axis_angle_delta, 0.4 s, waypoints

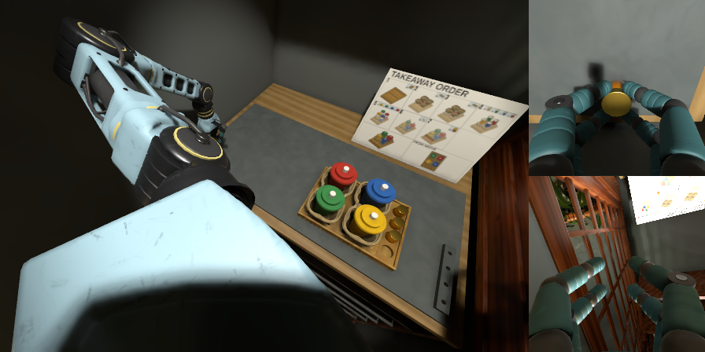R 553 -167 1179, 96 23 -15, -19 96 21, 25, tips 18 -21 131, 19 21 131, -19 20 131, -19 -21 131. L 199 655 905, 0 0 -100, -91 -40 0, 10, tips 18 13 130, 19 -13 131, -19 -14 130, -19 13 131. Base. Head 59 56. Camera 89 64 1476, 29 48 -83, 86 -52 0

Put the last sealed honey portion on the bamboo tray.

right position: 0.0 0.0 0.0; rotation: 0.97 0.22 0.04 0.1; gripper: 2.5; index: 0.0 0.1 0.0; middle: 0.0 0.0 0.1; ring: 0.0 -0.1 0.0
left position: 2.6 -4.0 10.0; gripper: 0.0; thumb: 0.0 -0.4 -0.1; index: 0.0 1.0 -0.4; middle: 0.0 0.8 -0.3; ring: 0.0 -1.2 -0.5
base: 0.0 0.0 0.0
